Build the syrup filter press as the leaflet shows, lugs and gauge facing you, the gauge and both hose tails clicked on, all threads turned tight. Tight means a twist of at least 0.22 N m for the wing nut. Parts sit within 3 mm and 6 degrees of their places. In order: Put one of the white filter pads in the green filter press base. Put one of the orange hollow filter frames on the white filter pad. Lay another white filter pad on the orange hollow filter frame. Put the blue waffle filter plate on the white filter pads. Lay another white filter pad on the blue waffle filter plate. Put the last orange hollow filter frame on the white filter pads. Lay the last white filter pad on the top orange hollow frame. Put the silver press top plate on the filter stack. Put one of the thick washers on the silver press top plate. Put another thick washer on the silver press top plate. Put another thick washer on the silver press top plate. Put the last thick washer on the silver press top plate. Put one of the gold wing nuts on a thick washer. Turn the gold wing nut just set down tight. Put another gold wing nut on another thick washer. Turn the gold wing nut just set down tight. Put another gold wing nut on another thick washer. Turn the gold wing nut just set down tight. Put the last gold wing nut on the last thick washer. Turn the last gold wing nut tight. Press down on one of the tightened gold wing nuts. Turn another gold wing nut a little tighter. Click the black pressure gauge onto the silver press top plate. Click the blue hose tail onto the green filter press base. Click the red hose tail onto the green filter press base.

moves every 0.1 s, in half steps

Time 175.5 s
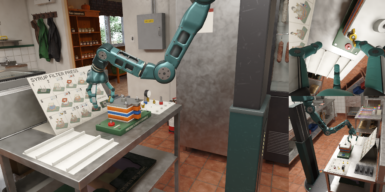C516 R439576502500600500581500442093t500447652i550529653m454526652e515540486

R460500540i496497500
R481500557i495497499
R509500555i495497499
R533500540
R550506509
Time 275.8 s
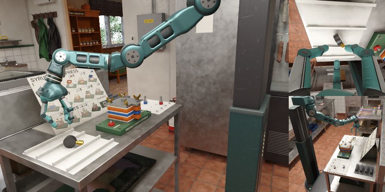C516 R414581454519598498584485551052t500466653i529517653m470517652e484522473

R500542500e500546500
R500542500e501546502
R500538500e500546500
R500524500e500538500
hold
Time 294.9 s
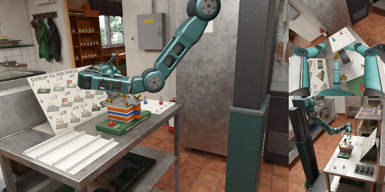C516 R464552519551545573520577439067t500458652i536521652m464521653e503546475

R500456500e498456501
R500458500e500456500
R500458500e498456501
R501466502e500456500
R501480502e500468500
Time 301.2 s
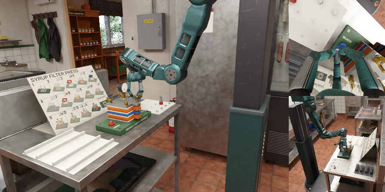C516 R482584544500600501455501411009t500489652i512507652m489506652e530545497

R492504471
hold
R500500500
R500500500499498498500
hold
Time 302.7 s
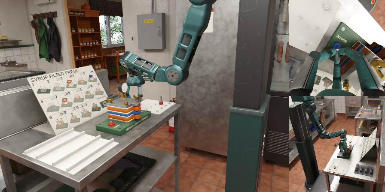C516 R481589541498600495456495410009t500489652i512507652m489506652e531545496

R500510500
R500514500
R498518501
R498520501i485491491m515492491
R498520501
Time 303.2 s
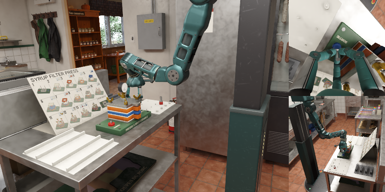C516 R481591541498600495456495410009t500489652i512507652m489506652e531545496

R498524501
R498526501
R498530501
hold
hold
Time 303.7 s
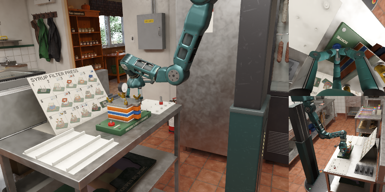C516 R481592541497600495456495410009t500489651i512507651m489506652e531545496

R497514499
R497506499
R497500499
R499494498
hold
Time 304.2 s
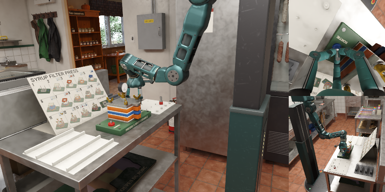C516 R481592541498600495456494410009t500488652i512507652m489506652e531546496

hold
hold
Rt500506497i492495496m507496496
R498498501t500501500i501500500m501500500
Rt500499500m499500500
Rt500498500i501501500m499501500
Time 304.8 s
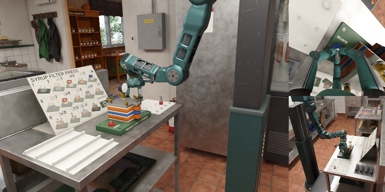C516 R481592541498600495456495410012t500487652i514508653m488507652e531545496

Rt500498499i501501499m498501499
Rt500497499i502501499m497502499
Rt500492500i507504499m493504500
Rt500492501i506503500m493504501
hold
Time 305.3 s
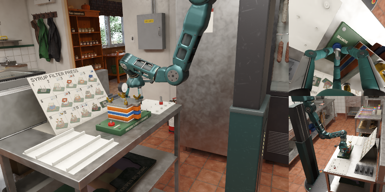C516 R481592541498600495456495410027t500479652i519511652m482511652e531545496

R502500499
R502492499t500499500
R500482500t500499500
R505466507
R510452515
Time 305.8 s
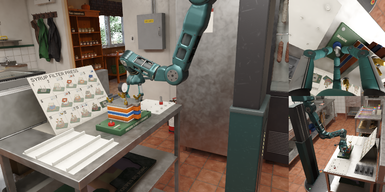C516 R482586542498600495456495410030t500477652i520512652m480511652e530545497

R523450533500510500500
R541460552501520497500
R563482573502534496500
R578500587502548496500
R587514598504556495500
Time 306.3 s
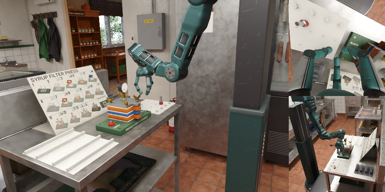C516 R496580559498600497432497427030t500477652i520512652m480511652e530544504

R588520599504558495500
R583526596504556495500
R576530588503552498500
R559530568504542499500
R539524546504528499500
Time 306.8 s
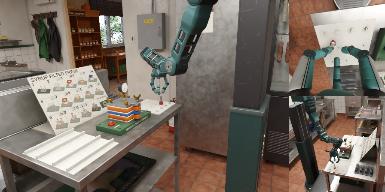C516 R516588581500600499407499464030t500477652i520512652m480511652e533539518

R519514524502514499500
hold
hold
R499500498
hold
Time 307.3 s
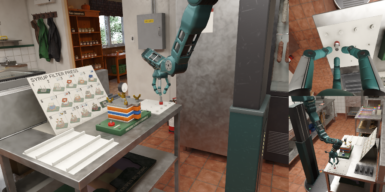C516 R517589583500600500406500467030t500477652i520512652m480511652e533538520

R500506500
R500514500
R499528498
R499538498
R499540498
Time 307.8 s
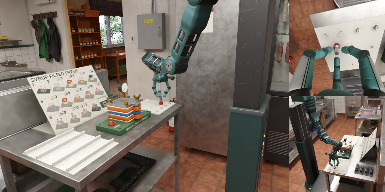C516 R517595583500600500406500467030t500477652i520512652m480511652e533538520

R500534500
R500524500
R500514500
R500506500
R500502500
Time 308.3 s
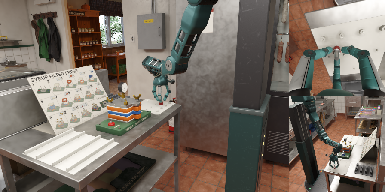C516 R517600583500600500406500467030t500477652i520512652m480511652e533538520

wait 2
Rt500502500i499500500m501499500
R500502500t500505500i497498500m504498500
hold
Rt500505500i497498500m504498500
Rt500505500i497498500m504498500
Rt500505500i497498500m504498500
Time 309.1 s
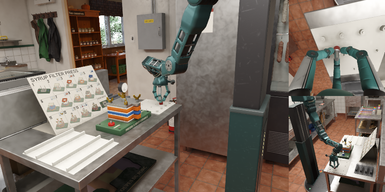C516 R517600583500600500406500467020t500483652i517510652m485509652e533538520

Rt500505500i496498500m504498500
R500498500t500500499m501500500
R500490500t500499499i496498500
R497480499501502502500t500504498i497498498m505497497
R482468498505508507500t500508497i494496496m509495495
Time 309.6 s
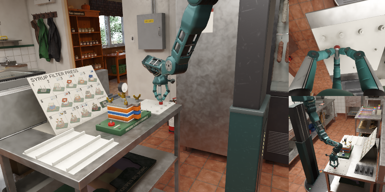C516 R517598583500600500405500467013t500486652i512507652m487508652e533538520

R459462494507516517500i494496496m510495495
R423466488511530529500t500507497i493496496m509495495
R394474481514542541500t500507497i492496496m509495495
R376474476513548547500
R372474470508552550500t500508496i491495495m511494494
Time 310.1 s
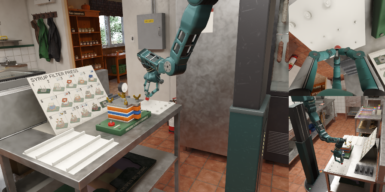C516 R495590580474595514404474494009t500488651i511507651m489507651e530539517

R370470464505552550500t500510495i490494494m512493493
R372468455500554549500t500511495i489494494m514493493
R376464445493554546500
R381462434488554542500i489494494
R389462421482556537500
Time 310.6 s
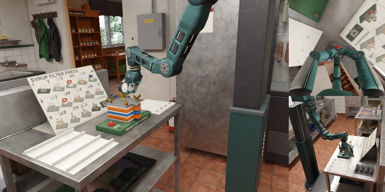C516 R461581567449579533430439538008t500489652i511507651m489506652e525539511

R397462408476556532500
R411462396471554525500
R423464385466552518500
R441470376464550511500
R456476370460550506500m514493492
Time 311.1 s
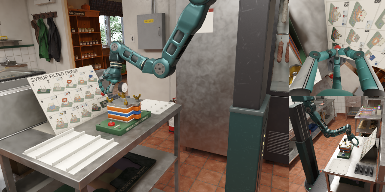C516 R439571540453579538471445578008t500489652i511507651m489506652e516538503

R475486366458550500500m514494492
R493498366454552493500m514494492
R518518375453556484500t500511494i489494494m514494492
R541536391452558477500i489494494m514494492
R559552413453558471500i489494494m514494492
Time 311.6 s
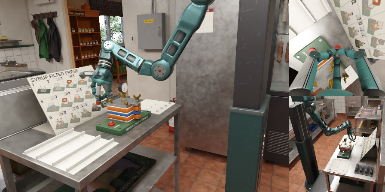C516 R440574506477595522513481597008t500489651i511507651m489506651e515539494

R566560434457556469500i489494494m514494492
R556550458468544476500i489494494m514494492
R540536477480530482500i489494494m514494492
R519518489489514491500i489494494m514494492
R507506495i489494494m514494492
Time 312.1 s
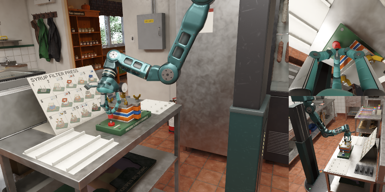C516 R453585494500600500544500590008t500489651i511507651m489506651e522543492

Ri489495494m514495492
Rm514495492
Rm514495492
Ri489495494m514495492
R501500502i489495494m514495492
Ri489495495m514495493
Ri489495495m514495493
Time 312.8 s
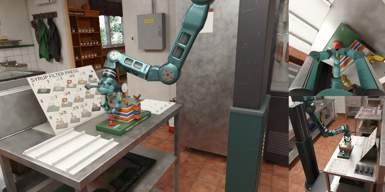C516 R453585494500600500543500590008t500489651i511507651m489506651e523543492

R500498500i489495495m514495493
Ri489495494m515495492
Ri489495494m515495492
R502504499i489495494m515495492
R503512498498500501500i489495494m515496492
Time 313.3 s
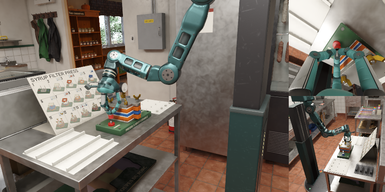C516 R453585494500600500543500590008t500489651i511506651m489506651e523543492

R503518498497500502500i489495494m515496492
R503516498497500502500i489495494m515496492
R502512499i489495495m515496493
R500510500i489495495m515496493
R500510500i489495495m515496493
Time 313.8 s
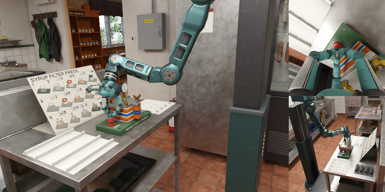C516 R454589494498600498543502590008t500489651i511506651m489506652e524544492

R501510502t501510495i491496495m513497494
R503512501t501508496i492497496m511498495
R502514499t501509495i491496495m513497494
R500516500t501511495i490496495m514496493
R501518502t501511494i489495494m515496492
